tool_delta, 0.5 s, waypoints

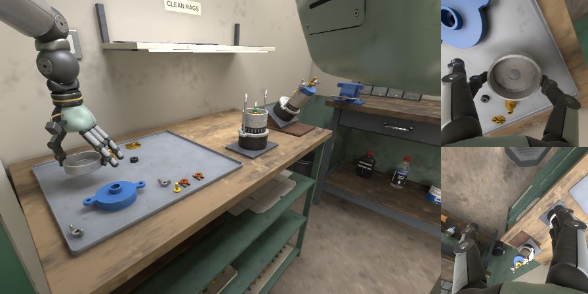R 391 -20 607, 0 100 0, -100 0 -2, 126, tips 0 -75 145, 23 74 147, 0 74 147, -23 74 147. L -355 269 514, 0 100 -1, -100 0 -6, 84, tips 0 52 145, 23 -88 141, 0 -50 147, -23 -85 142. Base. Camera 343, 1 40 92, 100 -2 0

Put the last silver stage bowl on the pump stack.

R499499500500500500500 L447387441500501510486t500491500i500500500m500513500r500506503 B500500500
